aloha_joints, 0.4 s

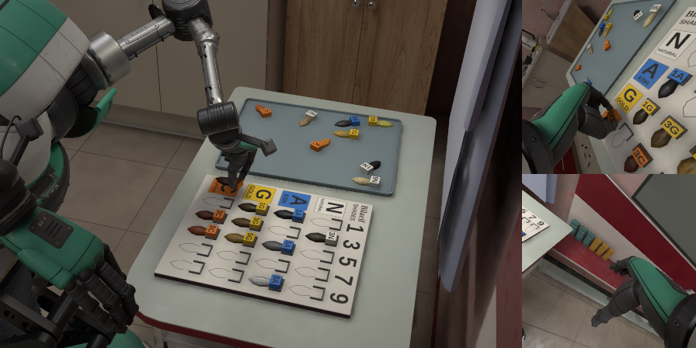R joints 141 82 -72 113 -84 105 -148, 421 -350 327, 0 0 -100, 100 0 0, 96, tips 15 -12 123, 21 106 124, 4 106 125, -13 107 122, -28 104 102. L joints 135 54 -116 125 87 -107 139, 435 244 55, -14 -6 -99, -23 -97 9, 9, tips 15 -30 124, 16 -63 125, 7 -45 62, -10 -42 56, -22 -42 51. Torso joints 134. Base. Camera 752 -830 950, -19 76 -62, 97 26 2
[2.349, 0.938, -2.033, 2.177, 1.526, -1.874, 2.432, 0.09, 0.015, -0.030, 0.124, 0.016, -0.063, 0.125, 0.007, -0.045, 0.062, -0.010, -0.042, 0.056, -0.022, -0.042, 0.051, 2.457, 1.434, -1.261, 1.975, -1.466, 1.824, -2.588, 1.00, 0.015, -0.012, 0.123, 0.021, 0.106, 0.124, 0.004, 0.106, 0.125, -0.013, 0.107, 0.122, -0.028, 0.104, 0.102, 0.134, 0.000, 0.000, 0.000]

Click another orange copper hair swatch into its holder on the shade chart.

[2.349, 0.812, -2.065, 2.119, 1.707, -1.835, 2.695, 0.00, 0.017, -0.051, 0.116, 0.019, -0.042, 0.117, 0.007, -0.045, 0.062, -0.011, -0.042, 0.057, -0.022, -0.042, 0.051, 2.451, 1.437, -1.265, 1.979, -1.468, 1.817, -2.588, 1.00, 0.015, -0.012, 0.123, 0.021, 0.106, 0.124, 0.004, 0.106, 0.125, -0.013, 0.107, 0.122, -0.028, 0.104, 0.102, 0.137, 0.000, 0.000, 0.000]
